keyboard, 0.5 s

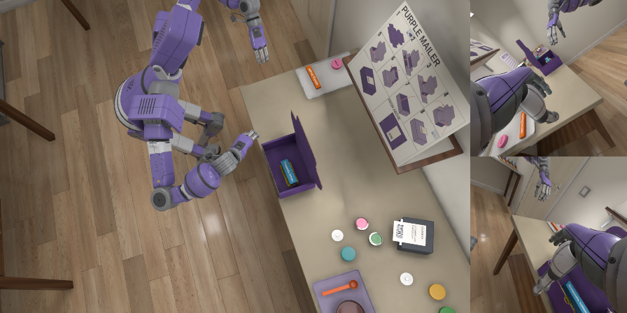R -184 1452 575, 10 98 19, 49 -22 85, 96, tips 15 -12 123, 21 106 124, 4 106 125, -13 107 122. L -120 1451 1004, 5 98 -20, -24 21 95, 44, tips 15 -17 125, 21 -76 125, 4 -76 125, -13 -77 122. Base. Camera 1599, -15 93 34, 99 15 0

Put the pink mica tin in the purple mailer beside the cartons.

B 10 50 3.2
